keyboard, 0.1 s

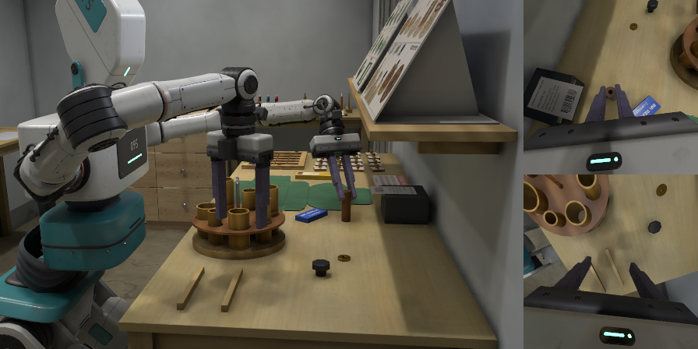R -46 330 1043, 0 100 -1, 79 0 -61, 92. L 215 386 1396, 15 82 -55, -97 0 -25, 21. Base. Camera 458, 0 23 97, 100 2 0

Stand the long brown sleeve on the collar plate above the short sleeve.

L> a2 r7 s1 x11
